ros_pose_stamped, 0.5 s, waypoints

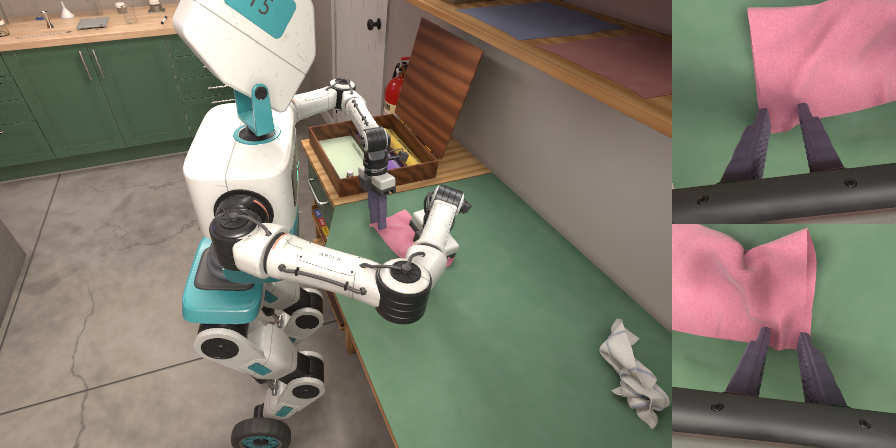R 456 -67 18, -7 16 -98, 40 -90 -17, 33. L 367 123 19, 8 -16 -98, 41 -89 18, 34. Base. Camera 215 -790 812, 2 75 -66, 100 -4 -1
right_pose: {position: {x: 0.4560, y: -0.0666, z: 0.0181}, orientation: {x: -0.975, y: -0.206, z: 0.017, w: 0.086}}
right_gripper: {position: 0.0329}
left_pose: {position: {x: 0.3666, y: 0.1232, z: 0.0192}, orientation: {x: 0.973, y: 0.214, z: 0.020, w: 0.088}}
left_gripper: {position: 0.0338}
base: {forward: 0.0000, left: 0.0000, turn_left: 0.000}

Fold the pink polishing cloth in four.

right_pose: {position: {x: 0.4604, y: -0.0738, z: 0.0522}, orientation: {x: -0.980, y: -0.186, z: 0.013, w: 0.068}}
right_gripper: {position: 0.0336}
left_pose: {position: {x: 0.3714, y: 0.1283, z: 0.0508}, orientation: {x: 0.978, y: 0.202, z: 0.011, w: 0.058}}
base: {forward: -0.0001, left: 0.0000, turn_left: 0.000}
